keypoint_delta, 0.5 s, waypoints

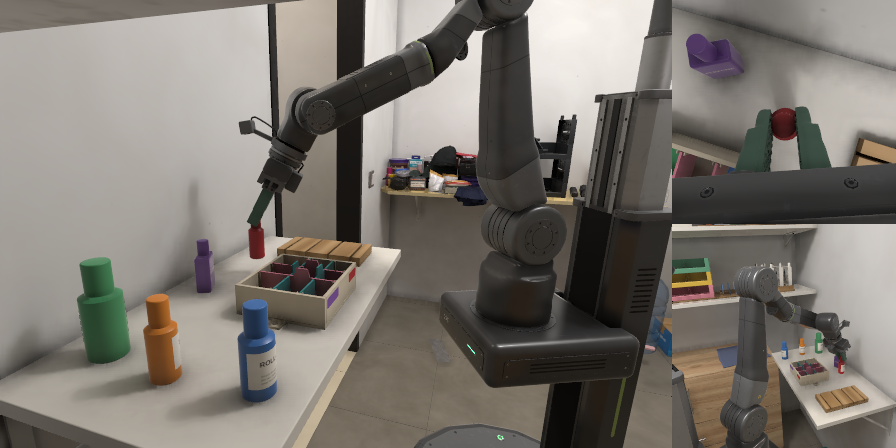R -153 171 727, -47 88 -2, -4 0 100, 18. Camera 284, 0 25 97, 100 0 0

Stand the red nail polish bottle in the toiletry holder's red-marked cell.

R584448455500500509499500473
